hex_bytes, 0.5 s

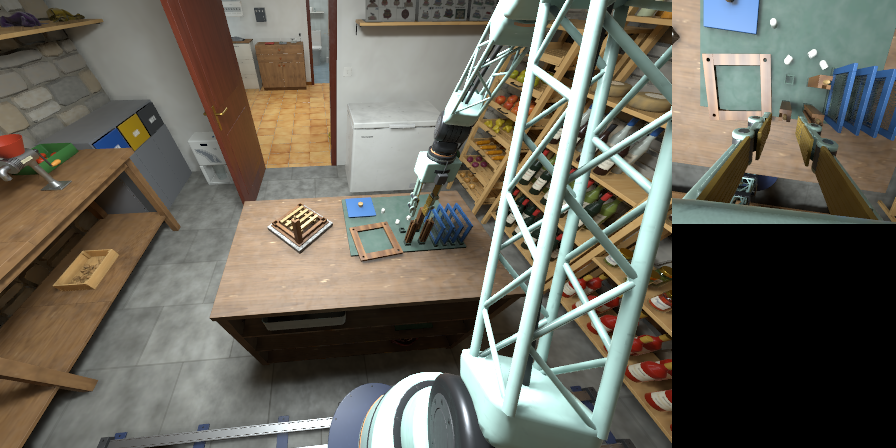R 343 630 674, -2 100 0, 100 2 9, 44. Base. Head -5 47. Camera 1707, 0 73 69, 100 0 0

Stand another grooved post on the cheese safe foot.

80580495B7E77F9816BFC800800800800800
